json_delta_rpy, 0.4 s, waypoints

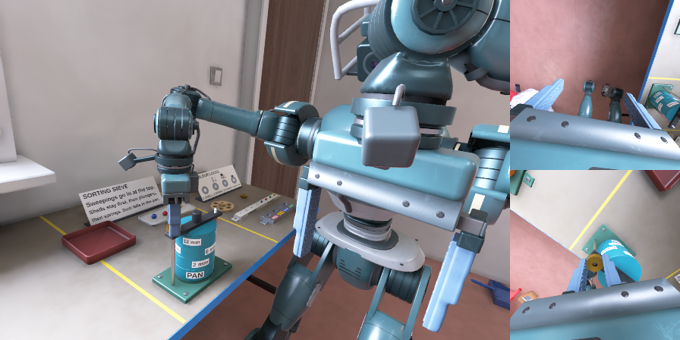R 415 -228 158, -1 0 -100, -46 -89 0, 27. L 457 150 291, 0 0 -100, 0 -100 0, 110. Base. Camera 685 210 439, -72 -63 -28, -67 73 10

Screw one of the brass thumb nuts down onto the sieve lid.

{"right": {"position": {"x": 0.7, "y": -0.6, "z": 0.0}, "rotation": {"roll": -0.7, "pitch": -0.1, "yaw": -51.5}, "grip": 0.20}, "left": {"position": {"x": 0.2, "y": 0.2, "z": -0.5}}, "base": {"forward": -0.2, "left": 0.0, "turn_left": 0.0}}
